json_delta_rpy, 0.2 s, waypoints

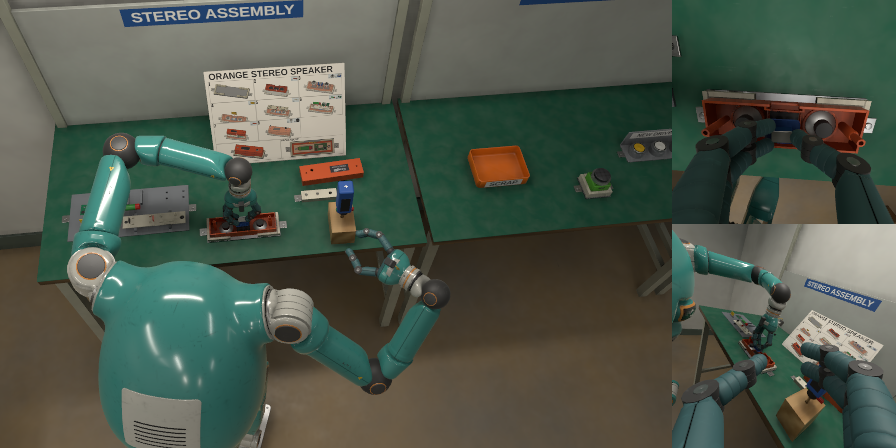R 291 -374 245, 48 87 -7, 80 -41 43, 35, tips 0 -26 145, 12 25 146, -12 25 146. L 425 -34 59, -1 4 -100, 28 -96 -4, 15, tips 0 15 146, 12 -17 146, -12 -18 147. Base. Camera -468 -360 1591, 51 3 -86, 14 -99 5

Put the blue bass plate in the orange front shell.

{"right": {"position": {"x": -0.1, "y": 0.0, "z": 0.0}, "thumb": {"thumb_x": 0.0, "thumb_y": 1.2, "thumb_z": 0.0}, "index": {"index_x": 0.0, "index_y": 0.4, "index_z": 0.1}, "middle": {"middle_x": 0.0, "middle_y": 0.4, "middle_z": 0.1}}, "left": {"position": {"x": -0.3, "y": 0.1, "z": -4.2}, "rotation": {"roll": -0.1, "pitch": 0.1, "yaw": 0.0}, "grip": 0.01, "thumb": {"thumb_x": 0.0, "thumb_y": -8.3, "thumb_z": -3.1}, "index": {"index_x": 0.0, "index_y": 5.7, "index_z": -1.9}, "middle": {"middle_x": 0.0, "middle_y": 6.7, "middle_z": -1.8}}, "base": {"forward": 0.0, "left": 0.2, "turn_left": 0.0}}
